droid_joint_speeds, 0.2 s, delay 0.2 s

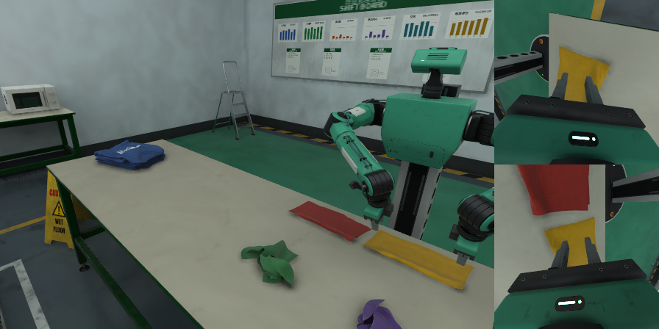R joints 91 -1 -110 52 123 -92 -41, 618 42 891, -42 -1 -91, -91 1 42, 32. L joints 98 35 -118 72 117 -91 -60, 618 295 892, -42 -1 -91, 91 -1 -42, 34. Torso joints 607. Base. Camera 1564 296 1459, -67 -64 -37, -69 72 0

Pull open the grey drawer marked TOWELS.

[0.00, 0.00, 0.00, 0.00, 0.00, 0.00, 0.00, 0.71, 0.00, 0.00, 0.00, 0.00, 0.00, 0.00, 0.00, 0.69, 0.001, 0.003, 0.000, 0.00]
